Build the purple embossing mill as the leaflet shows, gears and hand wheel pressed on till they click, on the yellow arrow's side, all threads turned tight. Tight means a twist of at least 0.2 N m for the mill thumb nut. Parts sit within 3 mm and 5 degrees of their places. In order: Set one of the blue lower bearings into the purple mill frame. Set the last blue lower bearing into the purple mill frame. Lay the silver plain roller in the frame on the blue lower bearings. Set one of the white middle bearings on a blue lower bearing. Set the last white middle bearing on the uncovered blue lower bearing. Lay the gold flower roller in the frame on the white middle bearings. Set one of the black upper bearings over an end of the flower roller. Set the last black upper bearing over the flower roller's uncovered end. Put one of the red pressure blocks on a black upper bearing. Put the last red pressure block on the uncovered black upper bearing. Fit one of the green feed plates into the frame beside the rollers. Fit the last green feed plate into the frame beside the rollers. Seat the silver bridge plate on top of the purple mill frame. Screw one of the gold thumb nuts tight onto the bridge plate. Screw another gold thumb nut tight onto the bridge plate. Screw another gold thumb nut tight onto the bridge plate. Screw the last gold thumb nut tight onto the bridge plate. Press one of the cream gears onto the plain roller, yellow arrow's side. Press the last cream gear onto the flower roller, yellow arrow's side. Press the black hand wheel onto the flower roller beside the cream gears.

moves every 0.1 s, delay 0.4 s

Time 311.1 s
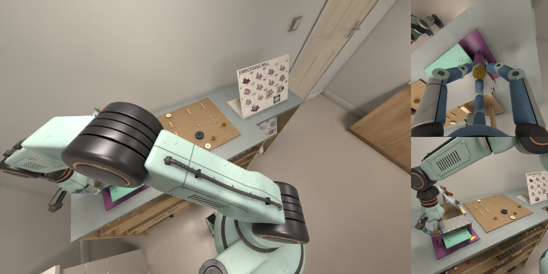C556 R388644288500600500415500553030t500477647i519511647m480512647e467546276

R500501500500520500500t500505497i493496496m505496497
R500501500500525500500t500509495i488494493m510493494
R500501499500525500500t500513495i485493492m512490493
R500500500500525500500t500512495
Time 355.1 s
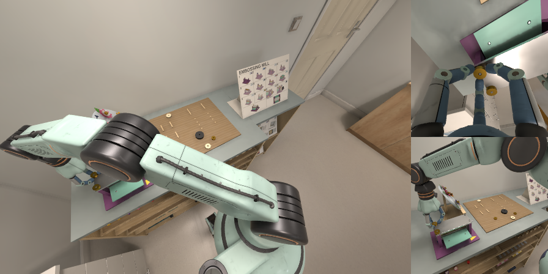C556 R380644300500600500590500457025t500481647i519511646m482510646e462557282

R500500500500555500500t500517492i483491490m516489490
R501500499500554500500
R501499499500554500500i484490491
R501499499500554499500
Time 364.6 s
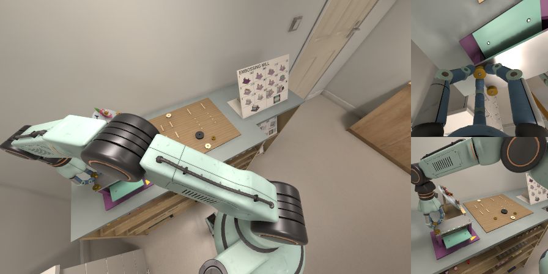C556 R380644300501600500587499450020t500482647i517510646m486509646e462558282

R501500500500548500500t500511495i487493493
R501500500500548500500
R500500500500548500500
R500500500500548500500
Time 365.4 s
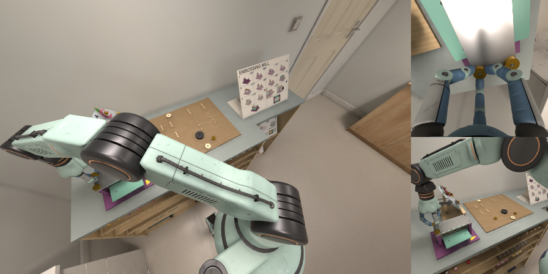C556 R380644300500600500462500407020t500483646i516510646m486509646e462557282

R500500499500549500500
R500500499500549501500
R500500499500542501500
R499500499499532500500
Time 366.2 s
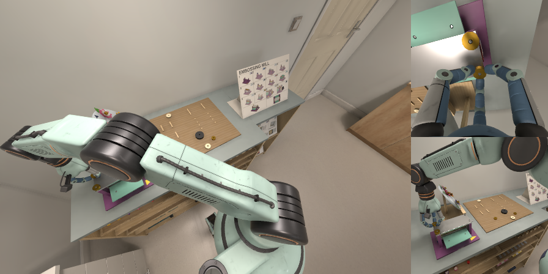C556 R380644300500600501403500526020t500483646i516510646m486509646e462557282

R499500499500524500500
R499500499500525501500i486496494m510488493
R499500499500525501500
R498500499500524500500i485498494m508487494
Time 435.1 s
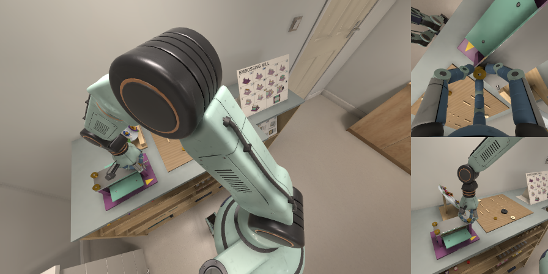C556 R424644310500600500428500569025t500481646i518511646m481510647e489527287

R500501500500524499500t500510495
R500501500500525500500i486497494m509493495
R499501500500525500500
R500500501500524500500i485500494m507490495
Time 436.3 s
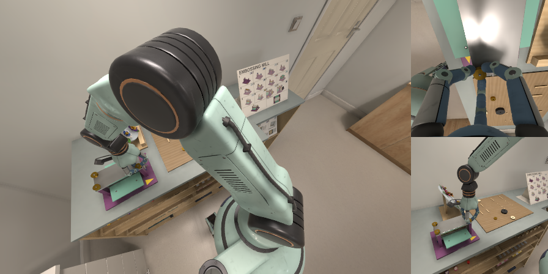C556 R424644310501600500518500598020t500483646i518502645m488513645e489528287

R502501501500525500500t501508496i484504494m511492494
R501501500500525500500t501509495i485503494
R501501501500525500500
R501501501500525500500
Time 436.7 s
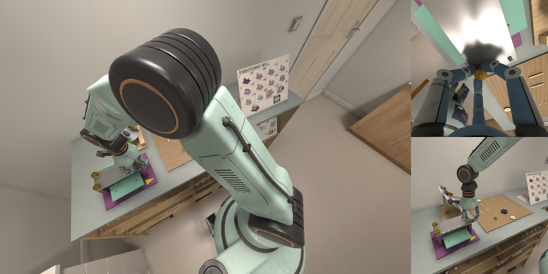C556 R424644310500600499552500585019t500483646i517505645m483506645e489528287

R500500501500525500500
R500500501500525500500t501509496i488495495m509494495
R501500501500524500500
R501500501500525500500
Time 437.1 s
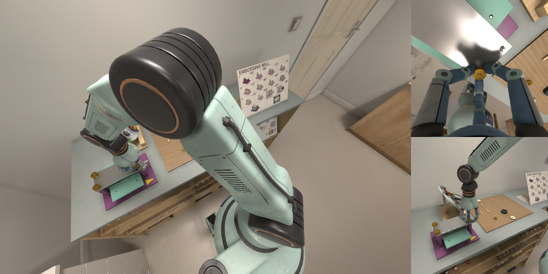C556 R424644310500600499580500560020t500483645i514511645m484508645e489527287

R501501501500525500500
R501501500500523500500
R500500500500515500500t501510496i488497495
Rt501510496i492494496
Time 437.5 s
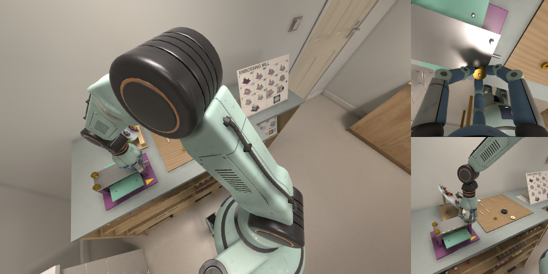C556 R424644310500600499596500528020t500482646i516510646m484507645e489527287

hold
Rt501510496i492493496m507489495
Rt500508497i494495497m506493497
Rt500503499i498498499m502497499
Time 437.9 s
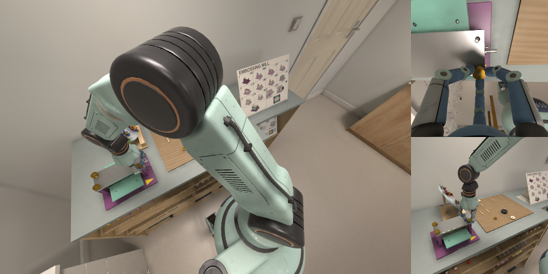C556 R424644310500600500600500497019t500482646i512512645m486509645e489527287

Rt500499500i501501500m499501500
Rt500497500i502502500m497501500
Rt500495500i504503500m495502500
R500501500t500492500i508503500m492503500
Rt500491501i508501501m493503501
Rt500492501m496502501
Rt500494501m498500501
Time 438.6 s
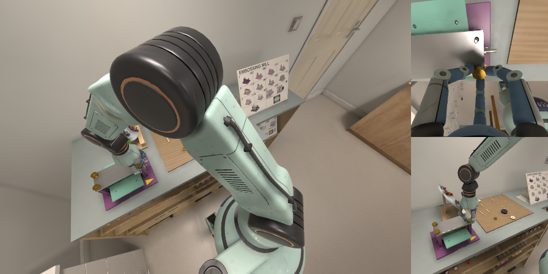C556 R424644310500600500600500496023t500480646i514512646m484511646e489527287

Ri502500500
hold
Ri501500500
Rt500499501
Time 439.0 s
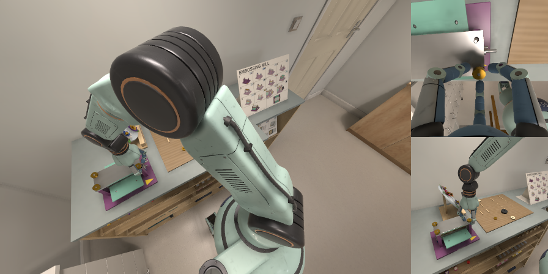C556 R424644310500600500600500496039t500472646i522514646m477514646e489527287

R500499500
R500488500500499499500
R501478501500496499500t500501500
R506480504500485500500t500503499
R510487508500474500500
R511492510501469500500
R511495510501466500500t500501500
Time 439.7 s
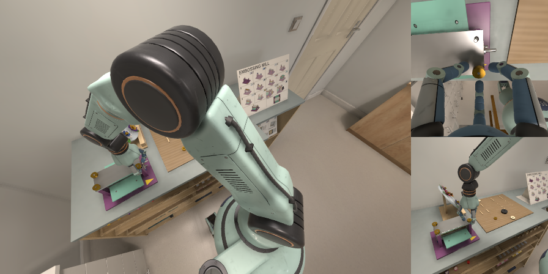C556 R425643310500600499600500496041t500469647i524514646m476514647e490526286

R512496509500466500500
R512496509500467500500
R512496510501466500500
R512496510501466500500
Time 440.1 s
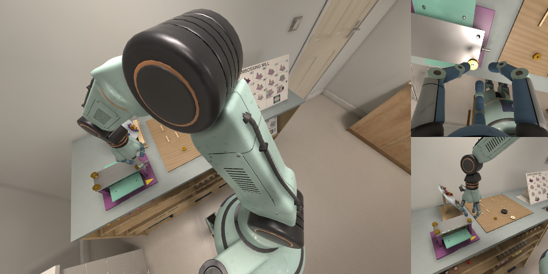C556 R427636312500600500597500524040t500472646i524514646m476513647e495523286

R512496510500466500500
R512497510500467499500
R512498509501466499500
R512498509501466500500
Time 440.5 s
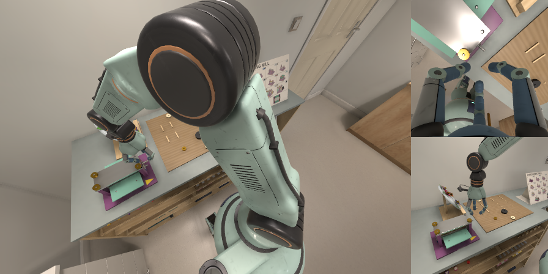C556 R433634317499600501568500574039t500472646i524514646m476513647e499521287

R512499510500467500500
R512500510500466500500
R511500510500466500500
R511499509501466500500
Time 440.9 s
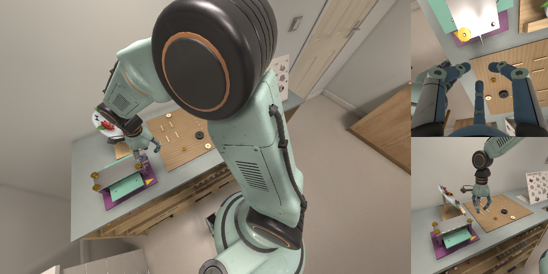C556 R439632321499600501522499598039t500472646i524514646m476513647e502519287

R512500510501466500500
R512500510501466499500
R512500510500466499500
R512500509500467500500
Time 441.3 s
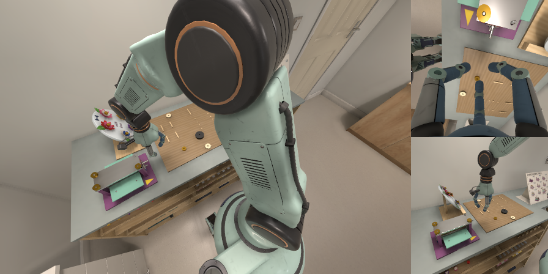C556 R444632326498600500471499596039t500472646i524514646m476513647e505518288

R512501509501466500500
R512503509501466500500
R512505510500466499500
R511506510500467499500
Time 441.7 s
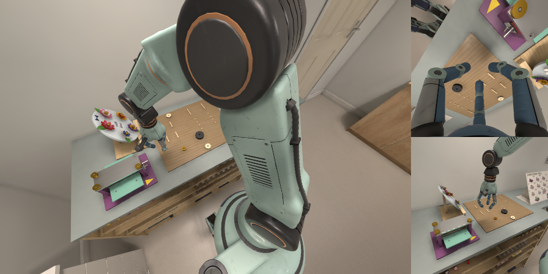C556 R449632330499600500427499568039t500472646i524514646m476513647e508517290

R511508510501467500500
R512511510501466500500
R512513510500466500500
R512515510500466499500
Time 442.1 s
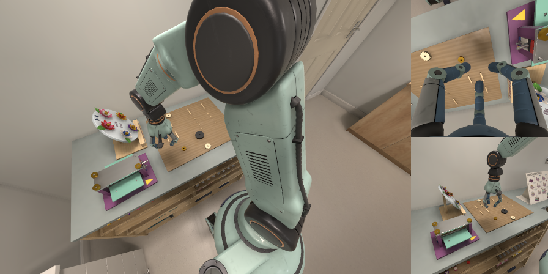C556 R455633334499600500403499523039t500472646i524514646m476513647e510517291

R512516509501466499500
R512516509501466500500
R512516510500466500500
R511517510500467500500
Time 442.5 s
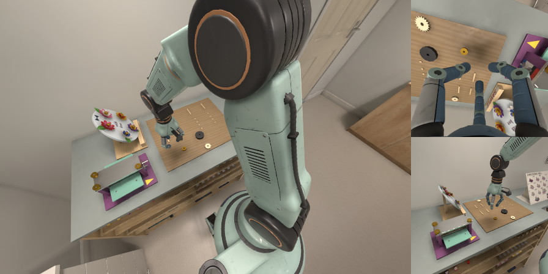C556 R460637338498600499404498472039t500472646i524514646m476513647e510518294

R510521509501469500500
R509523507501473500500
R506524504500483500500
R503521502
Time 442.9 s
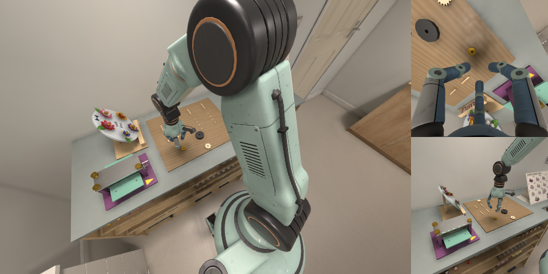C556 R465645343499600499431499428039t500472646i524514646m476513647e509521299

R500512500
R500504500501500500500
hold
hold
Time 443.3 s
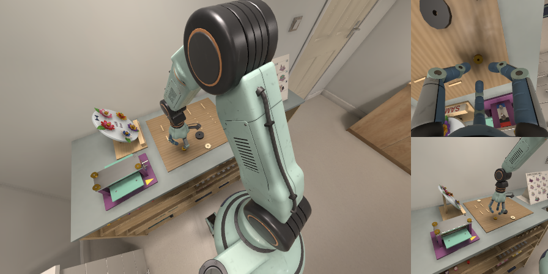C556 R469654346500600498463498407039t500472646i524514646m476513647e507525305

hold
R499508501
R499516501501501499500
R500519501
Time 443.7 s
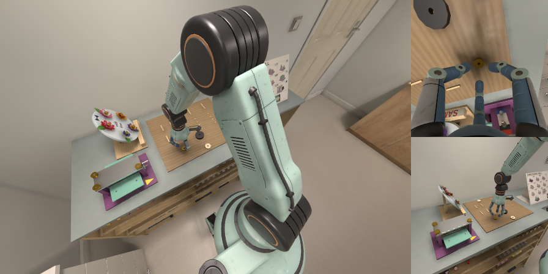C556 R469658346500600499464499407039t500472646i524514646m476513647e505527306

R500517501
R500514501
R500513500
R500508500
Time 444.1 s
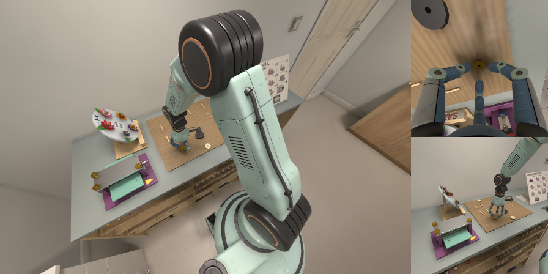C556 R469661346500600500463500407039t500472646i524514646m476513647e504528308

hold
hold
hold
Rt500505500i496498500m505498500
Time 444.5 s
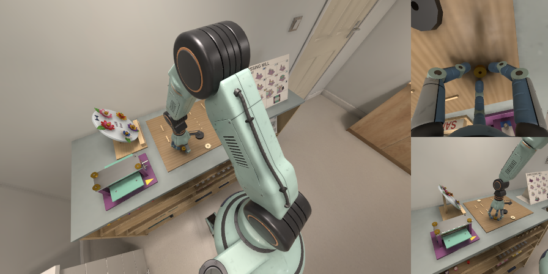C556 R469667346501600500463500407039t500472646i524514646m476513647e501532311

hold
Rt500505500i496498500m505497500
Rt500505500i496497500m505497500
Rt500505500i496497500m504497500
Rt500505500i496497500m505497500
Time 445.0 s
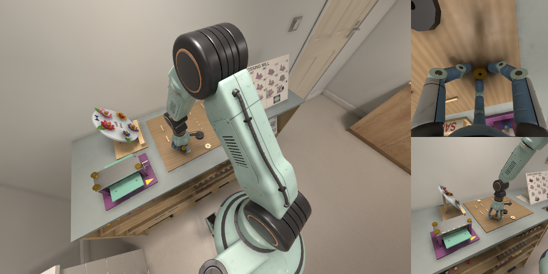C556 R469669346500600500463500407035t500475646i522513646m478513647e501533311

Rt500505500i496498500m505497500
Rt500502499i497498498m504498498
Rt500507496i490494495m510494494
Rt500512493i484491490m516490489
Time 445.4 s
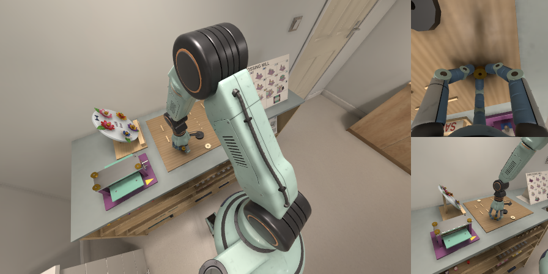C556 R469669346500600500463500407023t500481647i518510647m483510647e501533311

Rt500514493i482490490m517490489
Rm516491491
Rt500508496i488493494m511495495
hold
hold
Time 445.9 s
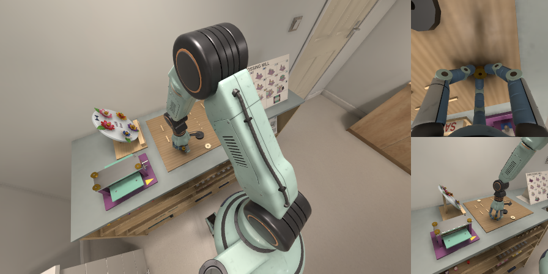C556 R469669346500600500463500407020t500483646i517509646m485508646e501533311

R500495500m512495494
R500488500
R500482499
R500479499
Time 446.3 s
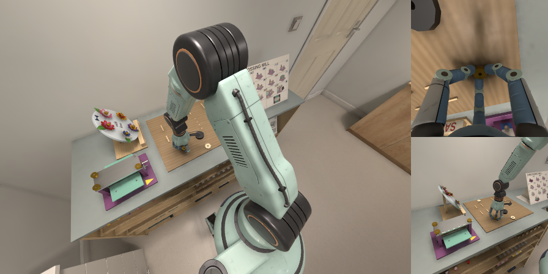C556 R469669346500600500463500407019t500483646i516509646m485507646e501533311

R500481500
R500484501
R500491501
Ri488492494m512496494
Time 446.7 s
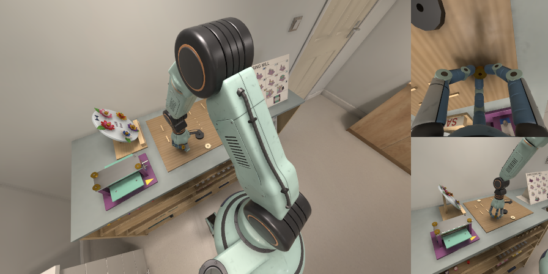C556 R469664346500600500463500407019t500483646i516509646m485508646e503530309

hold
hold
R492493496500494500500
R483484492500488500500
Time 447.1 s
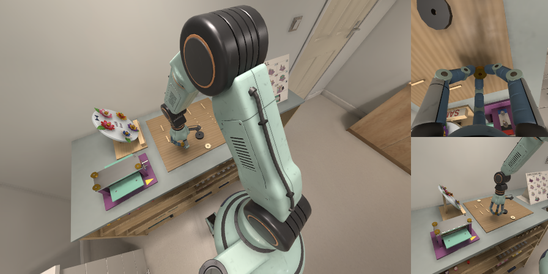C556 R469657346500600500463500407019t500483646i516509646m485508646e505526306

R472477486500481500500
R463472483500475500500
R458470480499472500500
R455471479499470500500t500510496i486492493m513494494
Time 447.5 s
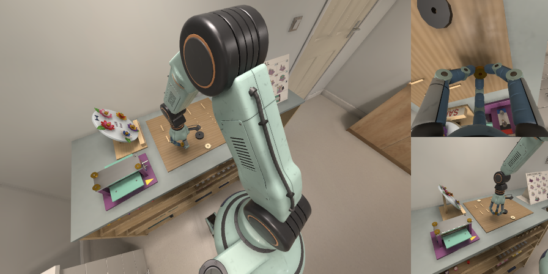C556 R468656346500600500466500406020t500483646i517509646m486508646e505526305

R453474478500468500500t500511495i484491491m515493492
R452478477500468500500t500513494i482490490m517492491
R452484477499468500500
R452489478499468501500
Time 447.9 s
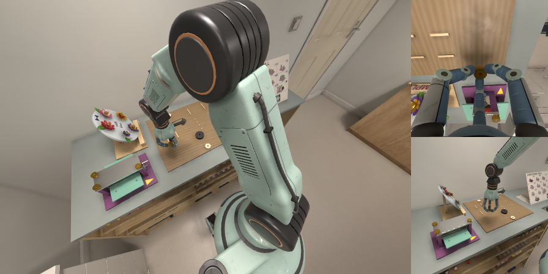C556 R453645339501600500501500400019t500483646i517509646m486508646e503523298

R458496481499472501500
R465502484500476501500
R480510491500486501500
R492514496
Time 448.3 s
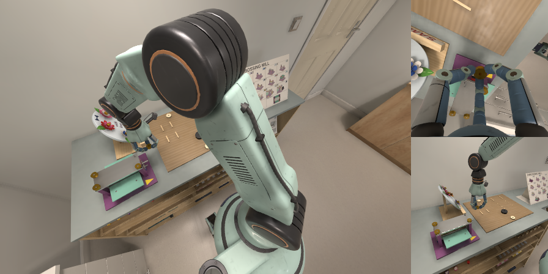C556 R431635329501600500548500413019t500483646i517509646m486508646e495525293

R499510500500499500500
R500504501500500500500
R500500500
hold
